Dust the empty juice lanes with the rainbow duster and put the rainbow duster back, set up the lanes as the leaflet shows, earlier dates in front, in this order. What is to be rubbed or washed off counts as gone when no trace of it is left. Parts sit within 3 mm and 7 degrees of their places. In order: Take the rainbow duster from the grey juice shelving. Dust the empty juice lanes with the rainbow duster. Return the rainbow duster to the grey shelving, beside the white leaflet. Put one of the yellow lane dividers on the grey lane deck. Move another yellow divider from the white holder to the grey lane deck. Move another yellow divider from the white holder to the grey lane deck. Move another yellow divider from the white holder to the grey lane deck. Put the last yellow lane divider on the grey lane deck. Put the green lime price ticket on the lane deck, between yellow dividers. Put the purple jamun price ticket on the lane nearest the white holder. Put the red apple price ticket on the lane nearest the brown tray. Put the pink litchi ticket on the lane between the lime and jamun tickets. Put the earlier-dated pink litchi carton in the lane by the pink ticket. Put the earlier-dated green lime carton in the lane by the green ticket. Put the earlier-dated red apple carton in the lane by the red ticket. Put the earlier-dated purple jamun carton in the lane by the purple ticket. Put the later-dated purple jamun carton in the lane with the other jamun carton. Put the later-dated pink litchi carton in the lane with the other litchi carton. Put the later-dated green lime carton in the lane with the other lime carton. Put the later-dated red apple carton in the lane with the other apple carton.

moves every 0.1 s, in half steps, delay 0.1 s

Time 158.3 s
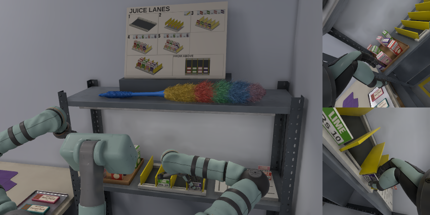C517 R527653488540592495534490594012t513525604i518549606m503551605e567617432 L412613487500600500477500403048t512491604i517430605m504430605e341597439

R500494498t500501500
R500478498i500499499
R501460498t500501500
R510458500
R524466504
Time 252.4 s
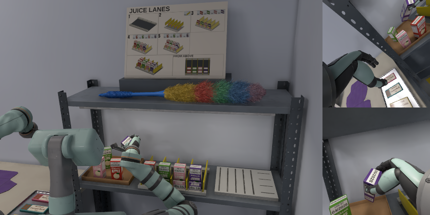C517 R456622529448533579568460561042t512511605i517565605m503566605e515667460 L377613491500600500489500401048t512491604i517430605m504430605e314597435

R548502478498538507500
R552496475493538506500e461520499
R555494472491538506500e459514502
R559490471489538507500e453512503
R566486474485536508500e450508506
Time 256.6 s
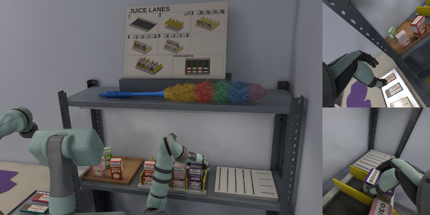C517 R531640503514581557597499478045t513509605i517567605m503567605e484673462 L377613491500600500489500401048t512491604i517430605m504430605e314597435

Rt500498500i500502500m500502500
Rt500496500i500504500m500505500
Rt500497500m500504500
Rt499499500
Rm501501500
R501494498
R501476498t500501500e507484511
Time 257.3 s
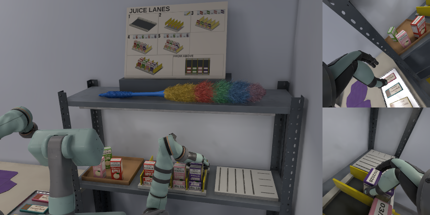C517 R531640503514581557597499478053t513506605i517572605m503572605e484673462 L377613491500600500489500401048t512491604i517430605m504430605e314597435

R500456498t500497500i500504500m500503500
R496452499500496498500t500495500i500506500m500506500
R490458500499492496500m500505500
R481468505498484490500
R471478509495476487500
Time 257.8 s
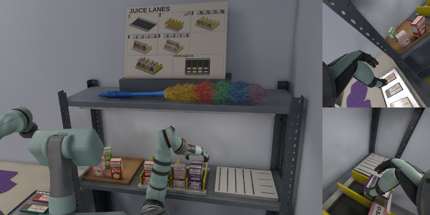C517 R530630504513581557598497481062t513502605i518577605m504577605e484665466 L377613491500600500489500401048t512491604i517430605m504430605e314597435

R464486511494472485500
R460490512494470485500
R458494512494468483500
R455496511494468483500
R457496511492468485500
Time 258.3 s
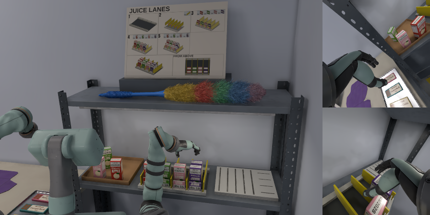C517 R520627507511583555598482508063t513501605i518577605m504577605e483666466 L377613491500600500489500401048t512491604i517430605m504430605e314597435

R458494512492468485500
R455496511494468483500
R455496511494468483500
R457496511494468485500
R457498509494468485500
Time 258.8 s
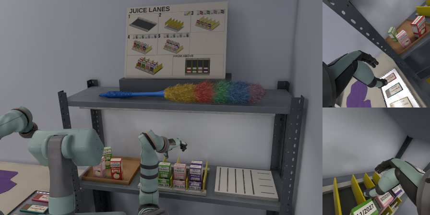C517 R507627511508585552587468538063t513501605i518577605m504577605e480669464 L377613491500600500489500401048t512491604i517430605m504430605e314597435

R455498509494468483500
R455496509494468483500
R455496509494468483500
R457496509494468483500e504500501
R457496509494468485500e505498503
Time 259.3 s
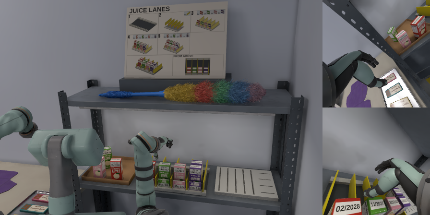C517 R494627514508587549565458564063t513501605i518577605m504577605e478670463 L377613491500600500489500401048t512491604i517430605m504430605e314597435

R458496506494470485500e500498502
R476496502496482491500
R494496499500494498500
hold
hold
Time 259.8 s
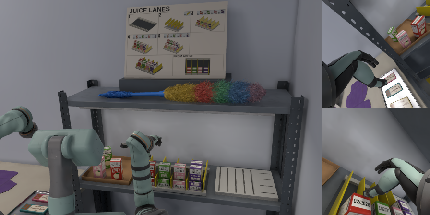C517 R485627516508588546545455577063t513501605i518577605m504577605e478669463 L377613491500600500489500401048t512491604i517430605m504430605e314597435

R482496502496486493500
R462496505494472485500
R454496505496468483500
R454496505496468483500
R454496505494468485500e505494503
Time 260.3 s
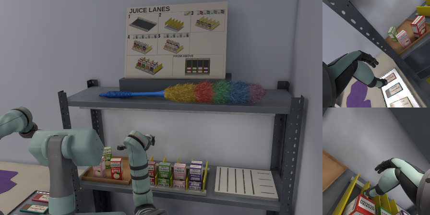C517 R478626517509589545527455585063t513501605i518577605m504577605e477669464 L377613491500600500489500401048t512491604i517430605m504430605e314597435

R454496505494468485500
R456498505494468483500
R453498503496468483500
R453498503496468483500
R455498503496468484500e515488511
